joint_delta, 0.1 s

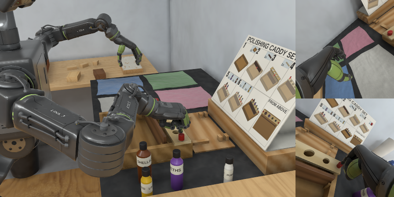R joints 77 51 -87 126 24 -75 87, 512 -150 109, 33 7 -94, 94 -4 33, 0, tips 21 44 80, 18 48 125, 6 43 74, -10 40 66, -22 39 60. L joints 89 87 -75 114 -101 70 -152, 440 407 189, -1 0 -100, -100 0 1, 65, tips 15 -7 124, 21 -87 125, 4 -87 125, -13 -87 122, -28 -90 109. Torso joints 375. Base. Camera 244 -988 591, 18 91 -39, 98 -21 -5

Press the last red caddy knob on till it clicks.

R494499498498493502502500t500500500i500500500m500500500r500500500l500500500 L500500500500500500500499t500500500i500500500m500500500r500500500l500500500 B500500500
